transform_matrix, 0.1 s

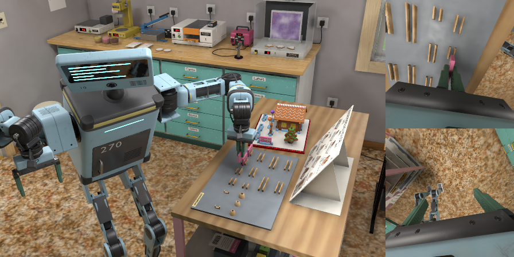R 329 -375 260, 0 0 -100, 0 -100 0, 110. L 382 424 94, 0 0 -100, -85 -53 0, 7. Base. Camera 1457 -499 1012, -74 47 -49, 56 83 -4
right matrix: 1.000 0.000 0.000 0.329 0.000 -1.000 0.000 -0.375 0.000 0.000 -1.000 0.260; gripper: 0.110
left matrix: 0.527 -0.850 0.001 0.382 -0.850 -0.527 -0.001 0.424 0.001 -0.001 -1.000 0.094; gripper: 0.007
base: 0.000 0.000 0.000

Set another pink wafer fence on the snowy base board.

right matrix: 1.000 0.000 0.001 0.328 0.000 -1.000 0.000 -0.375 0.001 0.000 -1.000 0.261
left matrix: 0.542 -0.841 -0.004 0.354 -0.841 -0.542 0.006 0.464 -0.007 0.000 -1.000 0.110; gripper: 0.000
